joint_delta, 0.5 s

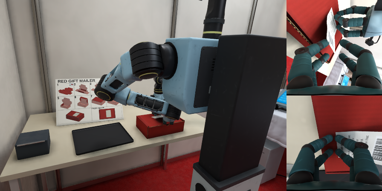R joints 75 21 -97 91 -104 78 73, 444 -37 870, 0 0 -100, -100 1 0, 3, tips 19 -10 131, 19 9 130, -19 10 131, -19 -10 131. L joints 62 20 -125 130 -21 -91 -76, 322 -34 906, 79 -40 -47, 42 -21 88, 22, tips 18 19 131, 19 -19 131, -19 -19 131, -19 19 131. Torso joints 741. Base. Camera -403 460 1273, 87 -40 -28, -41 -91 4

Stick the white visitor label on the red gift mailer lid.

R491500495489494487492506t500494502i500501501m500501501r500496501 L490491500518500468492495t500500500i500505498m500500500r500499500 T499 B500500500
